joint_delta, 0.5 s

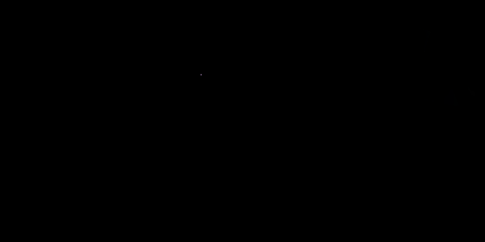R joints 156 -2 22 106 60 84 -138, 830 -179 1249, 69 -70 21, -15 15 98, 112. Torso joints 464. Camera 503 1138 1829, 23 -79 -57, -96 -28 0

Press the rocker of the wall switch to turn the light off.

done
